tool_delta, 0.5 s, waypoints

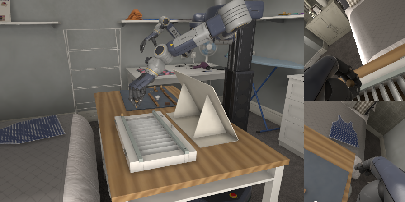R -20 163 1688, 0 100 0, -100 0 -9, 96, tips 15 -12 123, 21 106 124, 4 106 125, -13 107 122, -28 104 102. L -65 311 912, -1 100 0, 91 1 41, 0, tips 16 -47 122, 23 -54 124, 6 -52 124, -10 -42 56, -22 -41 51. Base. Camera 490, -1 31 95, 100 2 0

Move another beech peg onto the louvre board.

R500500500 L639551486499500488500t500495498i500503499m500502499r500499500l500500500 B500500500
